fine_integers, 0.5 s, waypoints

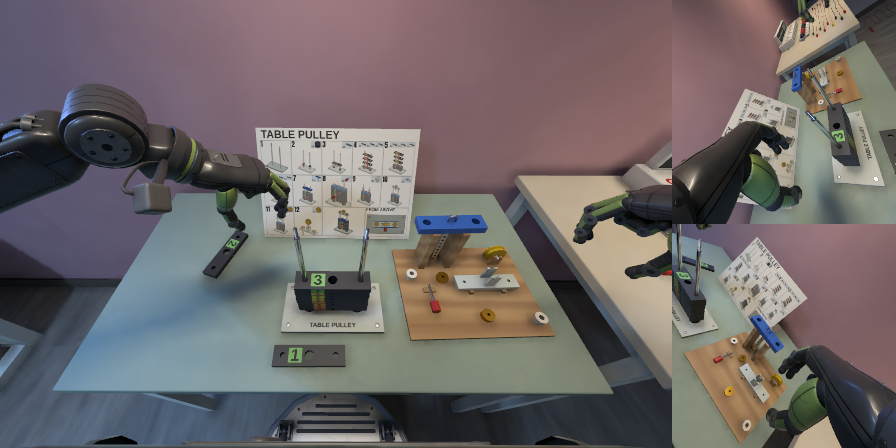R 309 -398 284, 0 1 -100, 91 41 1, 52, tips 15 13 124, 24 80 125, 7 81 125, -10 40 66, -21 39 60. L 395 132 265, 7 -3 -100, -48 87 -6, 56, tips 15 -11 124, 24 -82 126, 6 -82 125, -10 -40 66, -21 -39 59. Base. Head 0 49. Camera 98 0 583, 66 0 -75, 0 -100 0
30947,-39795,28352,-17033,-26371,-146,5237,1513,1312,12425,2414,8046,12531,654,8052,12541,-979,3994,6570,-2141,3892,5985,39514,13173,26516,-7728,29821,-649,5552,1479,-1150,12439,2353,-8174,12567,623,-8230,12506,-976,-4033,6627,-2147,-3883,5940,0,0,0,13,8486

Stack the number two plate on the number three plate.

30952,-39804,28326,-17029,-26365,-123,5213,1474,1247,12422,2413,8032,12529,659,8126,12547,-982,3999,6511,-2160,3890,5951,45137,22496,15939,1312,30877,-609,5559,1487,-1125,12439,2350,-8192,12568,620,-8246,12508,-982,-4021,6556,-2086,-3892,5852,10,-3,-2,15,8481
